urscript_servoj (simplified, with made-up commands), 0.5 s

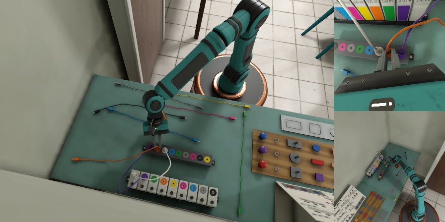R joints 15 13 98 43 52 100, 854 -84 70, 47 43 -77, 67 -74 0, 12. Camera 1043 87 1002, -35 -23 -91, -59 81 2
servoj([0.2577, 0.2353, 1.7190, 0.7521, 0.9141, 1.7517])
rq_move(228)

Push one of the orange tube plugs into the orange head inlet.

servoj([0.2576, 0.2348, 1.7159, 0.7501, 0.9149, 1.7531])
rq_move(193)
